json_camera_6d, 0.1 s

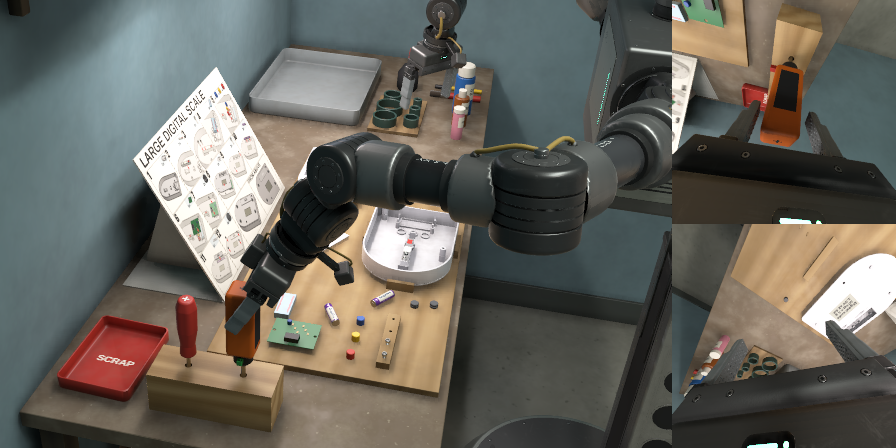R 194 -274 1838, -13 78 62, -79 29 -54, 110. L -130 118 1193, -53 66 53, -20 51 -84, 64. Base. Camera 936, 5 -84 -53
{"right": {"position": [0.194, -0.274, 1.838], "rotation": [0.599, 0.560, -0.573, -0.790, 0.293, -0.539], "gripper": 0.110}, "left": {"position": [-0.130, 0.118, 1.193], "rotation": [0.820, 0.555, 0.137, -0.204, 0.508, -0.837], "gripper": 0.064}, "base": [0.000, 0.000, 0.000]}

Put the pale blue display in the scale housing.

{"right": {"position": [0.195, -0.275, 1.838], "rotation": [0.598, 0.560, -0.573, -0.790, 0.292, -0.539], "gripper": 0.110}, "left": {"position": [-0.113, 0.094, 1.174], "rotation": [0.823, 0.553, 0.135, -0.205, 0.509, -0.836], "gripper": 0.064}, "base": [0.000, 0.000, 0.000]}
